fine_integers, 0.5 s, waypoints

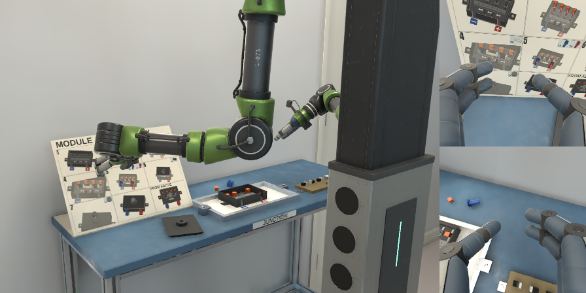R 532 -310 1061, 71 19 -68, 34 -93 10, 30, tips 0 -24 145, 12 24 146, -12 23 146. L 502 402 1060, 82 -3 -58, -3 -100 0, 50, tips 0 34 146, 12 -33 146, -12 -33 147. Base. Camera -689 898 1434, 78 -58 -24, -60 -80 0
53246,-31036,106075,-27755,-5560,-12431,2987,0,-2390,14510,1152,2362,14637,-1151,2252,14642,50153,40160,105991,27765,-395,14365,4979,0,3429,14553,1151,-3267,14645,-1152,-3254,14653,0,0,0

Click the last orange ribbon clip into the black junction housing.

57802,-17237,100974,-25974,-13595,-9758,2061,0,-1817,14443,1152,1837,14573,-1151,1746,14578,50151,40219,105973,27775,-491,14371,4998,0,3454,14556,1152,-3239,14650,-1151,-3229,14650,-26,-6,6
